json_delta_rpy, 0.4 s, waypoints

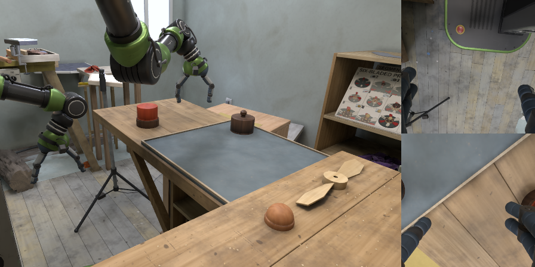R 568 107 920, -1 0 -100, -85 53 1, 96, tips 0 -57 145, 12 56 147, -12 56 147. L 101 222 699, 0 0 -100, -100 0 0, 126, tips 0 75 145, 12 -74 147, -12 -74 147. Base. Camera -68 -714 1196, 59 72 -37, 78 -62 4

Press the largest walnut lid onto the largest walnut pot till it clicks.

{"right": {"position": {"x": 118.2, "y": -120.0, "z": -9.7}, "rotation": {"roll": 0.2, "pitch": -1.0, "yaw": 0.0}, "grip": 0.77, "thumb": {"thumb_x": 0.0, "thumb_y": -0.2, "thumb_z": 0.0}, "index": {"index_x": 0.0, "index_y": 0.8, "index_z": -0.1}, "middle": {"middle_x": 0.0, "middle_y": 0.4, "middle_z": 0.0}}, "left": {"position": {"x": 0.1, "y": 0.0, "z": 0.0}, "index": {"index_x": 0.0, "index_y": -0.1, "index_z": 0.0}, "middle": {"middle_x": 0.0, "middle_y": -0.1, "middle_z": 0.0}}, "base": {"forward": -0.1, "left": 0.0, "turn_left": 0.0}}
